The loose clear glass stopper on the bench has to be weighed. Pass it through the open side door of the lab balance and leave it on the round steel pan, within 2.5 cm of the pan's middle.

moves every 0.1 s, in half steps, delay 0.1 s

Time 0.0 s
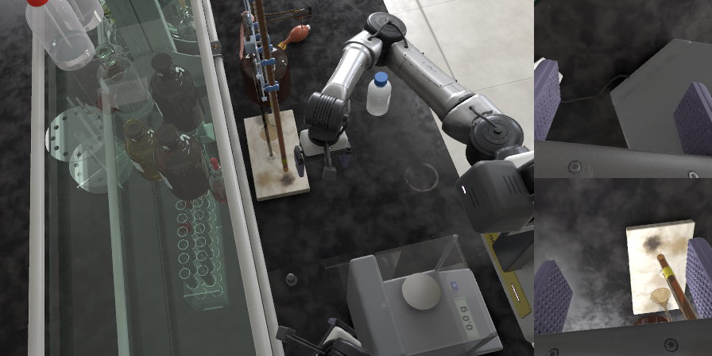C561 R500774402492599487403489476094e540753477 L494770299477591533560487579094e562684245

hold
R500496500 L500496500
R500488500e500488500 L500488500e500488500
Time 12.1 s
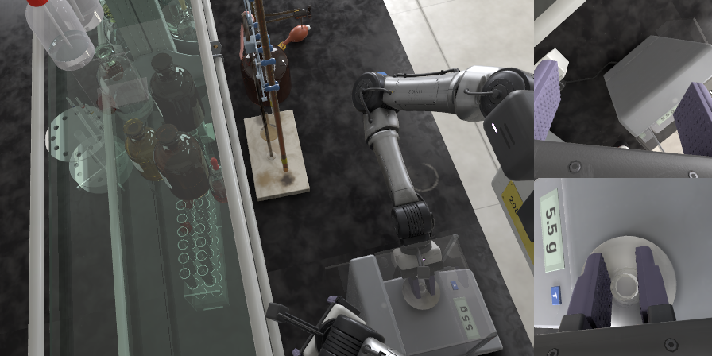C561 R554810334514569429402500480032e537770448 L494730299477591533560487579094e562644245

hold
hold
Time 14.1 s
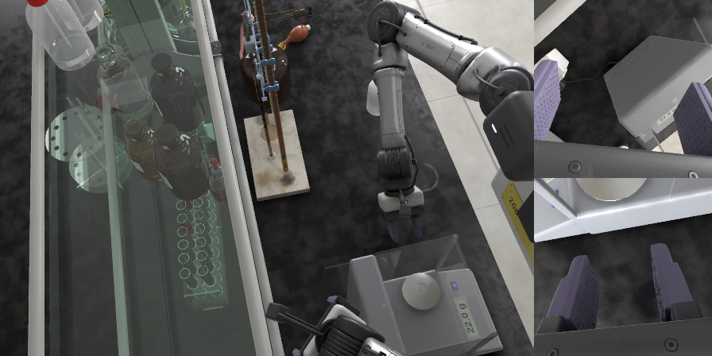C561 R548805367513569429402500482044e548742476 L494730299477591533560487579094e562644245

hold
hold
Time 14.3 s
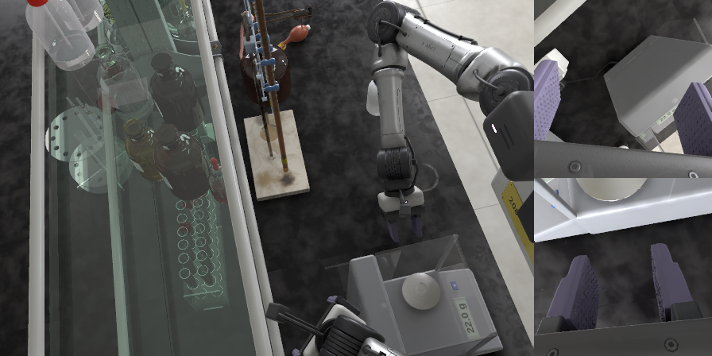C561 R548805367513569429402500482044e548742476 L494730299477591533560487579094e562644245

hold
hold
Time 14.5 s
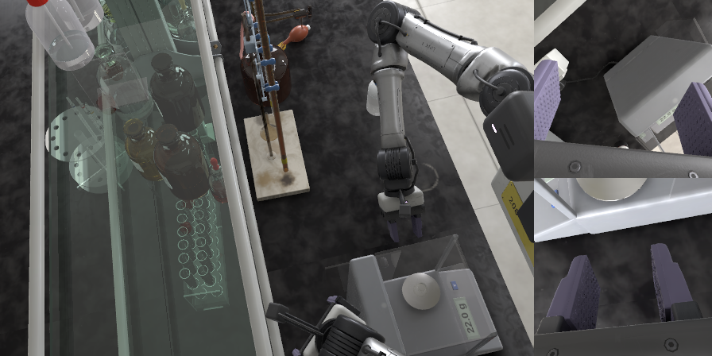C561 R548805367513569429402500482044e548742476 L494730299477591533560487579094e562644245

hold
hold
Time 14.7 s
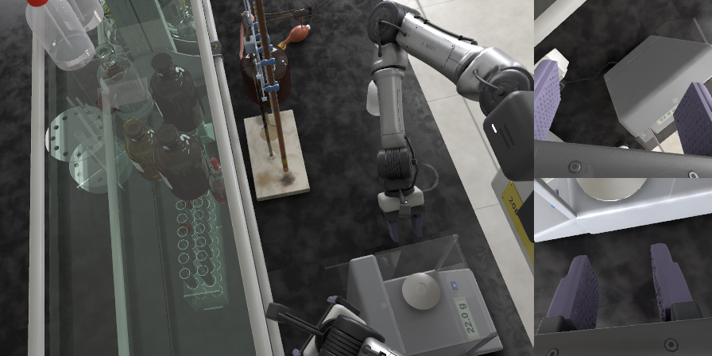C561 R548805367513569429402500482044e548742476 L494730299477591533560487579094e562644245

done
